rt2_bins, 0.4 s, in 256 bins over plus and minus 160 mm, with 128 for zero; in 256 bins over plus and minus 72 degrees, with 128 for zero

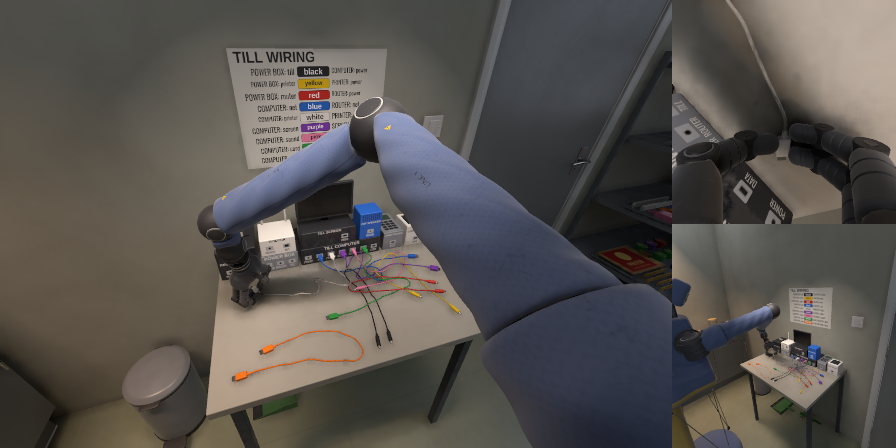R 845 36 810, 29 -13 -95, -64 71 -29, 10, tips 0 -17 157, 15 15 158, -15 16 159. Base. Head -17 32. Camera 143 -29 1495, 81 -25 -54, -29 -96 0

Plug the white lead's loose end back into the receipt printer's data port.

0 128 128 128 128 128 128 238 128 125 129 128 123 128 128 130 128 128 128 128 128 128
